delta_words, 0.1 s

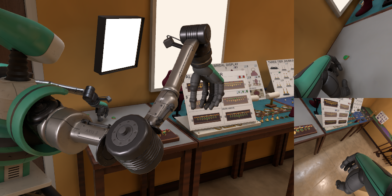R 162 262 747, -13 98 -13, 70 19 69, 36, tips 15 21 124, 21 72 125, 4 72 125, -12 73 122, -27 75 109. L -237 582 1374, 3 100 6, -31 7 -95, 16, tips 17 -25 106, 17 -69 108, 6 -43 74, -10 -40 66, -22 -39 59. Base. Camera 600, 1 31 95, 100 -2 0

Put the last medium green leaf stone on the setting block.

R down 1 close 1t500500500i500501500l500500500 L left 47 down 1 away 43 ccw 4t500500500i500500500m500501500r500500500l500500500 B500500500
